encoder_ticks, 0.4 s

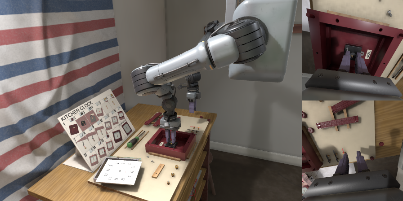R joints 84 54 -124 120 -57 -21 -28, 325 -270 117, 0 0 -100, -3 -100 0, 26. L joints 69 8 -110 87 -66 -20 79, 366 3 57, 0 0 -100, 100 -1 0, 19. Torso joints 731. Base. Camera -9 960 697, 41 -83 -37, -90 -42 -6
3007,2659,637,3413,1402,1807,1735,26,2829,2135,793,3038,1297,1823,2943,19,731,0,0,2048

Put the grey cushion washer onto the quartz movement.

3007,2659,637,3413,1402,1807,1735,26,2815,2131,785,3018,1314,1818,2927,0,731,0,0,2048
